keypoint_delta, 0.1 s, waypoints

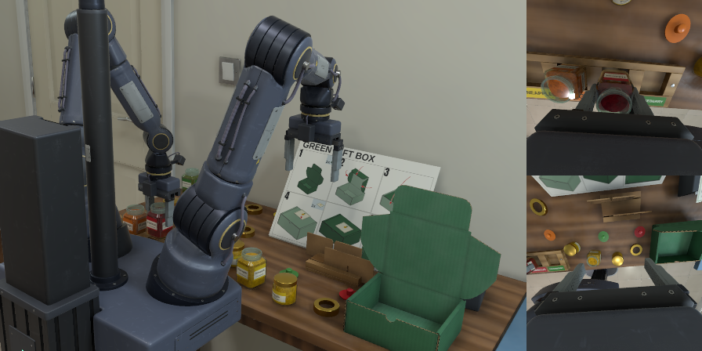R 126 394 1253, 0 100 0, 81 0 -58, 110. L -254 601 1430, 0 100 0, 81 0 -58, 58. Base. Camera 686, 1 31 95, 100 -4 0

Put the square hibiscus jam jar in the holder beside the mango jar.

R500500500 L500502500490499507510499493 B501500500
